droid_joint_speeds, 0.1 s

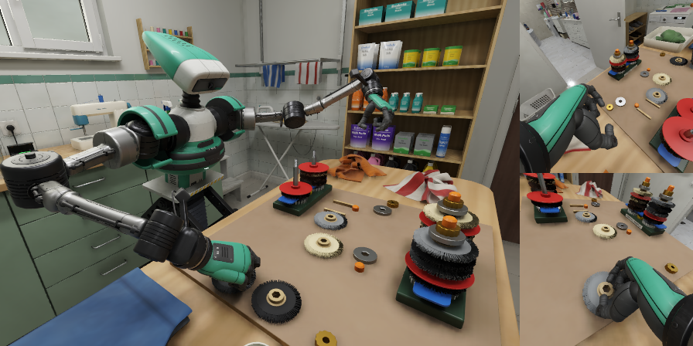R joints 75 85 -74 93 128 -62 -32, 464 -358 21, -24 34 -91, 82 58 0, 15, tips 17 25 107, 17 66 109, 6 44 74, -10 40 66, -21 39 59. L joints 95 33 -44 48 91 -91 -10, 644 222 230, -23 -36 -91, -83 55 -1, 24, tips 16 -20 107, 16 -74 108, 6 -43 74, -10 -40 66, -21 -39 60. Torso joints 216. Base. Camera 734 -709 413, -46 82 -35, 88 48 -3

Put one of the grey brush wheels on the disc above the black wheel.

[0.00, 0.00, 0.00, 0.00, 0.00, 0.00, 0.00, 0.88, 0.004, 0.032, -0.009, 0.005, -0.030, -0.009, 0.000, 0.000, -0.021, 0.001, 0.001, -0.018, 0.001, -0.001, -0.022, 0.00, 0.00, 0.00, 0.00, 0.00, 0.00, 0.00, 0.75, 0.000, 0.000, 0.000, 0.000, 0.000, 0.000, 0.000, 0.000, 0.000, 0.000, 0.000, 0.000, 0.000, 0.000, 0.000, 0.000, 0.000, 0.000, 0.00]
